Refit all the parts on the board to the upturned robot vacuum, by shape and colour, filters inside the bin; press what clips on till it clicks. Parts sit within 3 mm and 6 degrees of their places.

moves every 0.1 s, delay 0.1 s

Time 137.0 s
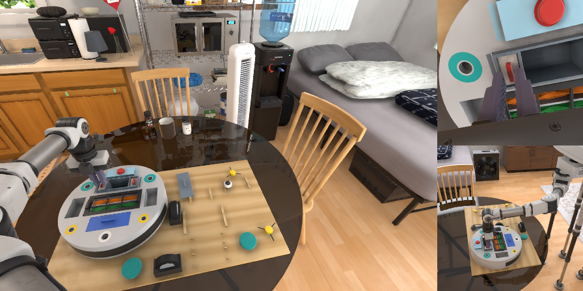C538 R394641376499600500598501518013e413573288

R500500500500500500487
hold
hold
hold
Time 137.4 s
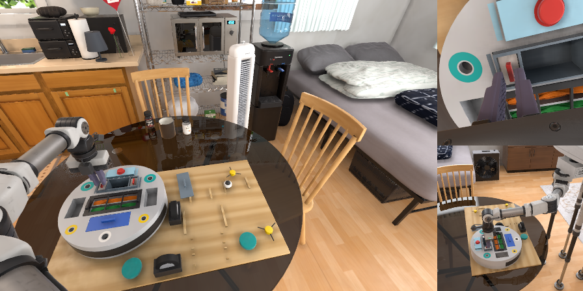C538 R394641376499600500598501518013e413573288

hold
hold
R500502500
R500507500
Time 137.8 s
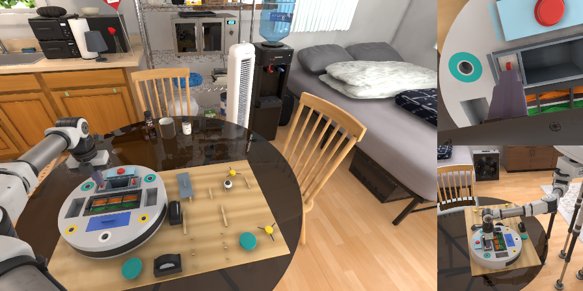C538 R394641376499600500598501518000e413573288

R500510500
R500511500
R500513500
R500514500
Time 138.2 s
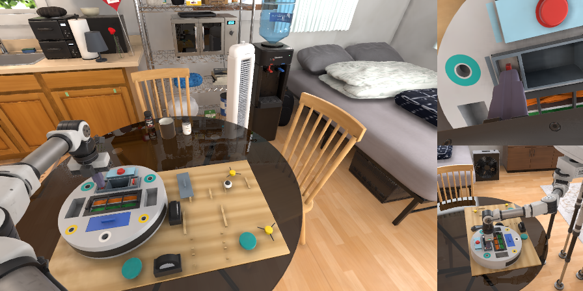C538 R394644376499600500598501518000e413575289

R500514500
hold
hold
hold
